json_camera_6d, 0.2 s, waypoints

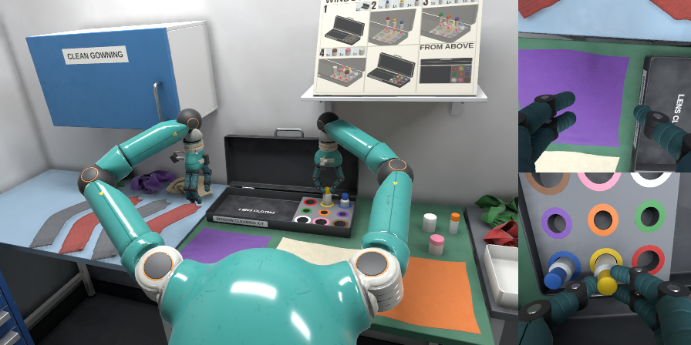R 239 54 1299, 7 91 42, -94 -8 34, 12, tips 0 -15 146, 12 14 146, -12 14 147. L -180 64 1171, 8 90 42, 33 -42 84, 59, tips 0 39 145, 12 -38 147, -12 -37 146. Base. Camera 698, -8 -91 -42
{"right": {"position": [0.239, 0.054, 1.299], "rotation": [-0.337, 0.416, -0.845, -0.939, -0.079, 0.335], "gripper": 0.012, "thumb": [0.000, -0.015, 0.146], "index": [0.012, 0.014, 0.146], "middle": [-0.012, 0.014, 0.147]}, "left": {"position": [-0.180, 0.064, 1.171], "rotation": [-0.939, -0.069, 0.337, 0.334, -0.421, 0.844], "gripper": 0.059, "thumb": [0.000, 0.039, 0.145], "index": [0.012, -0.038, 0.147], "middle": [-0.012, -0.037, 0.146]}, "base": [0.000, 0.000, 0.000]}

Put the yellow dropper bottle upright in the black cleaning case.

{"right": {"position": [0.239, 0.061, 1.302], "rotation": [-0.337, 0.416, -0.845, -0.939, -0.079, 0.335], "gripper": 0.000, "thumb": [0.000, -0.008, 0.144], "index": [0.012, 0.009, 0.145], "middle": [-0.012, 0.009, 0.145]}, "left": {"position": [-0.180, 0.064, 1.171], "rotation": [-0.939, -0.069, 0.337, 0.334, -0.421, 0.844], "gripper": 0.060, "thumb": [0.000, 0.039, 0.145], "index": [0.012, -0.038, 0.147], "middle": [-0.012, -0.037, 0.146]}, "base": [0.000, 0.000, 0.000]}
